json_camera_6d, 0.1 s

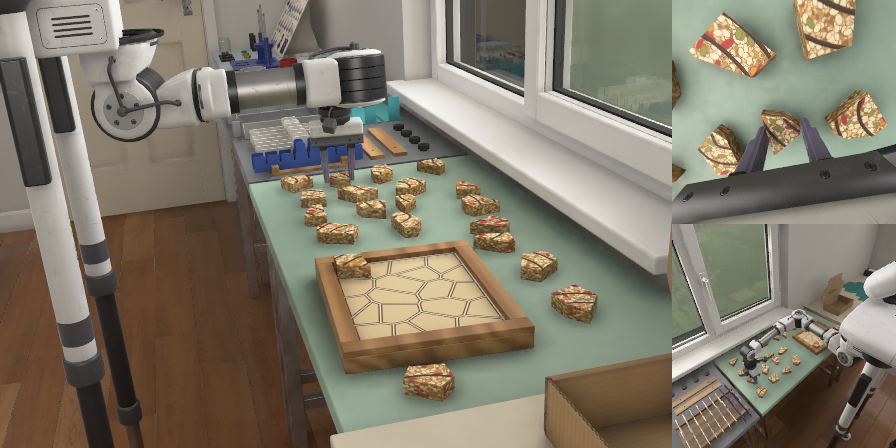R 6 -106 1689, 6 93 37, -99 10 -7, 43. Base. Camera 542, -7 -93 -37
{"arm": {"position": [0.006, -0.106, 1.689], "rotation": [0.098, 0.359, -0.928, -0.993, 0.095, -0.068], "gripper": 0.043}, "base": [0.000, 0.000, 0.000]}

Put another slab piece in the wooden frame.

{"arm": {"position": [0.006, -0.112, 1.686], "rotation": [0.098, 0.359, -0.928, -0.993, 0.096, -0.068], "gripper": 0.041}, "base": [0.000, 0.000, 0.000]}
